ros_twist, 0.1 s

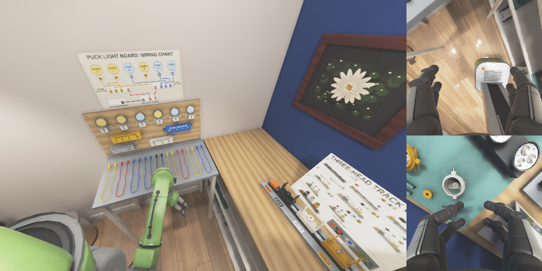R 292 -750 110, 0 -1 -100, 30 95 -1, 36, tips 18 -26 146, 18 26 146, -18 26 146, -18 -26 146. L 394 248 75, 0 0 -100, 0 -100 0, 126, tips 18 74 147, 18 -74 147, -18 -74 147, -18 74 147. Base. Camera 124 28 794, 76 17 -62, 22 -98 0

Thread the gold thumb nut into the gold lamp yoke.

right_twist: {linear: {x: -0.015, y: -0.015, z: -0.008}, angular: {x: 0.00, y: 0.00, z: 0.00}}
right_gripper: {position: 0.036}
right_thumb: {thumb_x: 0.000, thumb_y: 0.000, thumb_z: 0.000}
right_index: {index_x: 0.000, index_y: 0.000, index_z: 0.000}
right_middle: {middle_x: 0.000, middle_y: 0.000, middle_z: 0.000}
right_ring: {ring_x: 0.000, ring_y: 0.000, ring_z: 0.000}
left_twist: {linear: {x: -0.011, y: -0.013, z: 0.008}, angular: {x: 0.00, y: 0.00, z: 0.00}}
left_gripper: {position: 0.126}
left_thumb: {thumb_x: 0.000, thumb_y: 0.000, thumb_z: 0.000}
left_index: {index_x: 0.000, index_y: 0.000, index_z: 0.000}
left_middle: {middle_x: 0.000, middle_y: 0.000, middle_z: 0.000}
left_ring: {ring_x: 0.000, ring_y: 0.000, ring_z: 0.000}
cmd_vel: {linear: {x: -0.128, y: -0.196}, angular: {z: 0.00}}
